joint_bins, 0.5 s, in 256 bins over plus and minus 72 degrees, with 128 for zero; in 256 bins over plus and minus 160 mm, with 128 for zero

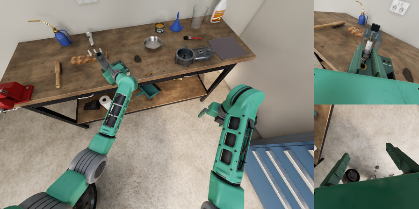R joints -8 -1 74 36 126 140 134, 525 -161 949, 0 0 -100, 0 -100 0, 104. L joints 7 -11 51 63 84 80 50, 550 518 1020, 32 93 -17, 95 -32 0, 23. Torso joints 296. Camera 254 26 1497, 38 18 -91, 44 -90 0

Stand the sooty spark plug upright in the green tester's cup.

128 128 128 128 128 128 128 255 128 130 127 126 129 129 128 0 128
